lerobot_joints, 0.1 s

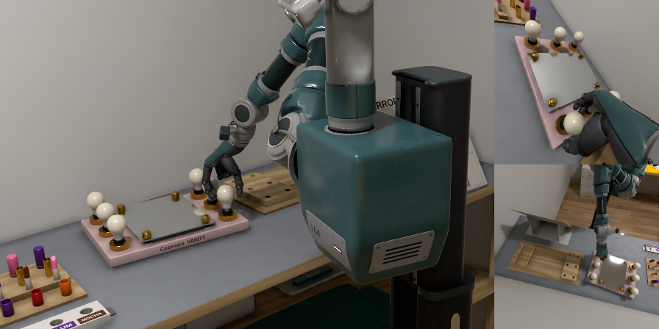R joints 39 147 -98 117 126 -13 -4, 82 -588 97, -9 12 -99, 67 -73 -15, 59, tips 15 9 125, 24 83 125, 6 83 126, -10 40 63, -22 40 56. Torso joints 627. Base. Camera 510 845 677, -31 -90 -32, -94 34 -7
{"j1.pos": 38.6, "j2.pos": 147.1, "j3.pos": -97.9, "j4.pos": 117.0, "j5.pos": 125.8, "j6.pos": -13.2, "j7.pos": -4.0, "grip.pos": 61, "thumb_x.pos": 15.1, "thumb_y.pos": 9.5, "thumb_z.pos": 124.6, "index_x.pos": 24.1, "index_y.pos": 83.1, "index_z.pos": 125.3, "middle_x.pos": 5.7, "middle_y.pos": 83.4, "middle_z.pos": 125.7, "ring_x.pos": -10.1, "ring_y.pos": 40.2, "ring_z.pos": 62.9, "little_x.pos": -22.0, "little_y.pos": 39.6, "little_z.pos": 56.1, "t1.pos": 627.2, "forward.pos": 0.0, "left.pos": 0.0, "turn_left.pos": 0.0}

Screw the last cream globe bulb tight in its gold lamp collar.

{"j1.pos": 39.5, "j2.pos": 147.2, "j3.pos": -99.8, "j4.pos": 116.0, "j5.pos": 149.8, "j6.pos": -12.1, "j7.pos": -35.6, "grip.pos": 61, "thumb_x.pos": 15.0, "thumb_y.pos": 10.6, "thumb_z.pos": 124.7, "index_x.pos": 24.1, "index_y.pos": 83.3, "index_z.pos": 125.1, "middle_x.pos": 6.7, "middle_y.pos": 83.4, "middle_z.pos": 125.7, "ring_x.pos": -10.1, "ring_y.pos": 40.2, "ring_z.pos": 64.9, "little_x.pos": -21.7, "little_y.pos": 39.5, "little_z.pos": 58.1, "t1.pos": 628.1, "forward.pos": 0.2, "left.pos": 0.0, "turn_left.pos": 0.0}
